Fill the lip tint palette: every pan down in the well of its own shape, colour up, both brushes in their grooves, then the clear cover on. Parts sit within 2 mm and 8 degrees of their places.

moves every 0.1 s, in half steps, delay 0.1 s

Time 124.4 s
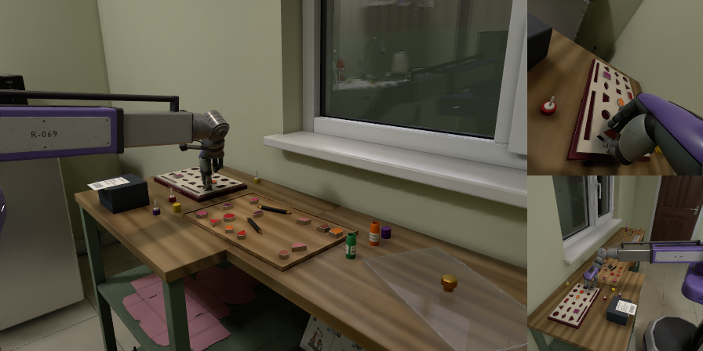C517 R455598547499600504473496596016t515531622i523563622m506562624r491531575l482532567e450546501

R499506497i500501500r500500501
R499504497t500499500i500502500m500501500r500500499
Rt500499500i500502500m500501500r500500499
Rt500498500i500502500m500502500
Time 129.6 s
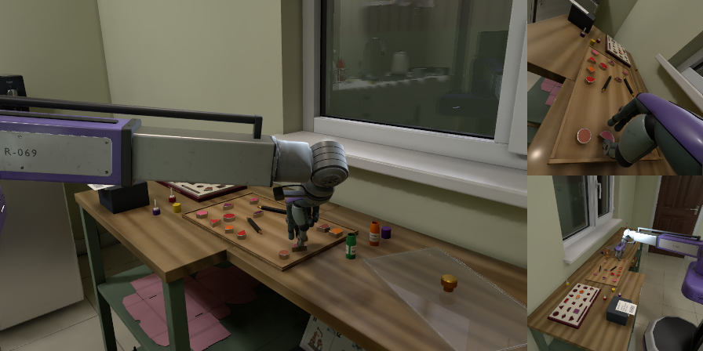C517 R517600449498600504475495597022t515529622i524566623m507566623r492531578l482532570e504548418

R498510499
Rt499505500i500497500m500495500
Rt499502500i500497499m500495500
Rt500499500i500495499m499500500
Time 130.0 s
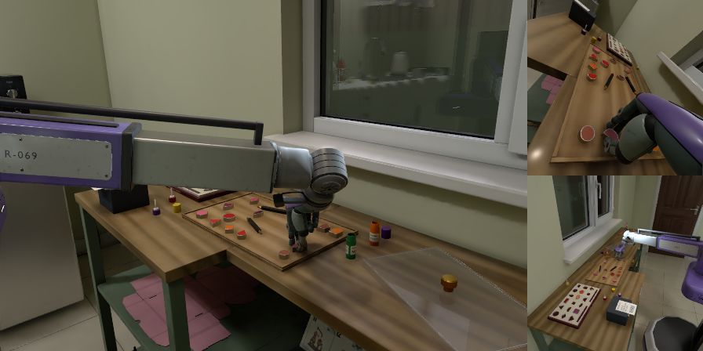C517 R517603449499600504475495597013t515533622i524560622m507561623r492531578l482532570e504550418

Rt500502499i499500500m500499499
Rt500504499m500499499r500500498l501500499
Rt500505499i499500500m500498500r500500497
Rl501500498
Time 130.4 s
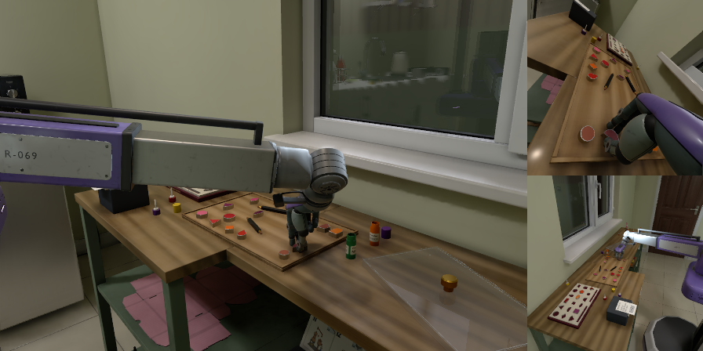C517 R517603449499600504475495597013t515532622i524559622m506561623r492531578l482532570e504550418

Rr500499497
Rm500498499
R499492497
R499480497
R494470508
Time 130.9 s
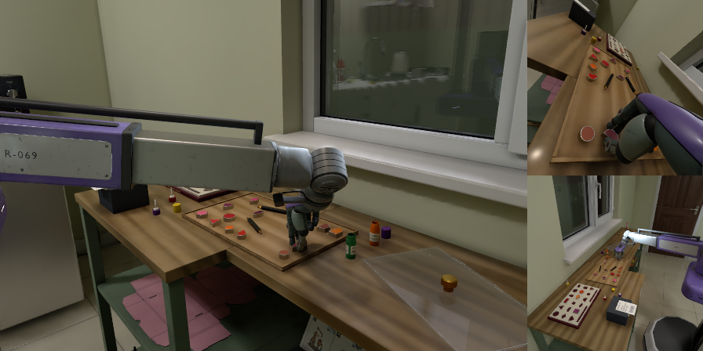C517 R517602449499600504475495597012t515533622i524559622m506561623r492530575l482532567e504550418

R484462526500504500500
R469462549500510500500
R456468572500516500500
R446476589501520498500
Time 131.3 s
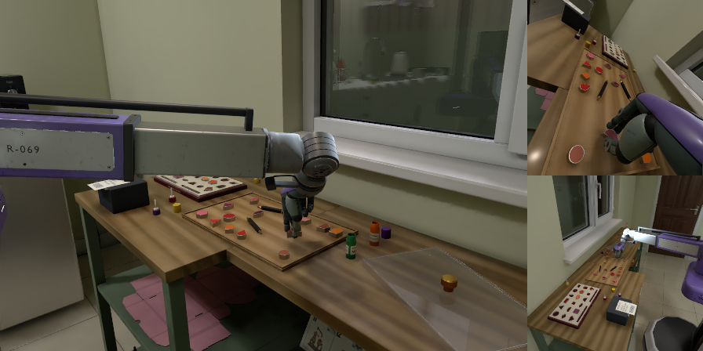C517 R513596456499600504479496598012t515533622i524559622m506561623r492530575l482532567e500544421

R442482598501524498500
R437484603501524498500
R436486604502524501500
R436490604502524501500
